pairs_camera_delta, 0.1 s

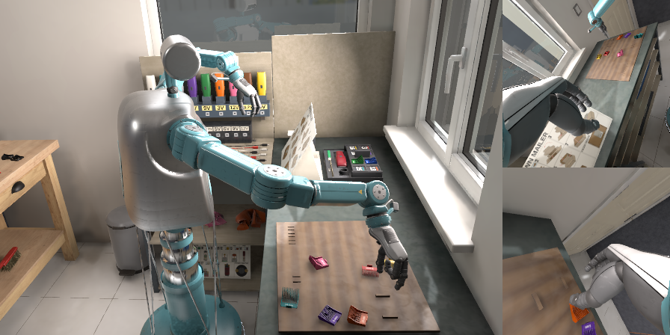R 365 290 1093, -4 92 39, 34 38 -86, 37, tips 15 11 125, 15 83 125, 6 44 74. L -13 -221 1663, 5 90 43, -81 -21 54, 30, tips 15 -24 125, 21 -69 125, 4 -69 125. Base. Camera 878, -5 -90 -44

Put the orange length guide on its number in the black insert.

R: position x=-53 y=+15 z=-7 rotation rx=+1.3 ry=+19.5 rz=+11.1 grip=+1 thumb thumb_x=+0 thumb_y=+0 thumb_z=+0 index index_x=+0 index_y=+0 index_z=+0 middle middle_x=+0 middle_y=+0 middle_z=+0 | L: position x=+0 y=+0 z=+0 grip=+1 thumb thumb_x=+0 thumb_y=+1 thumb_z=+0 index index_x=+0 index_y=+1 index_z=+0 middle middle_x=+0 middle_y=+0 middle_z=+0 | base forward=+0 left=+0 turn_left=+0.0
